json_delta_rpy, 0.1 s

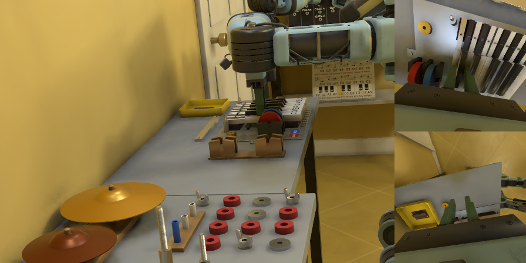R 470 -256 105, 1 0 -100, -100 -1 -1, 23. L 450 38 49, 1 0 -100, 0 -100 0, 18. Base. Camera 146 1732 468, 27 -93 -26, -96 -25 -11

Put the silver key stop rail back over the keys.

{"right": {"position": {"x": 6.8, "y": 9.2, "z": -2.0}, "grip": 0.29}, "left": {"position": {"x": 0.0, "y": 0.0, "z": 14.0}, "grip": 0.23}}
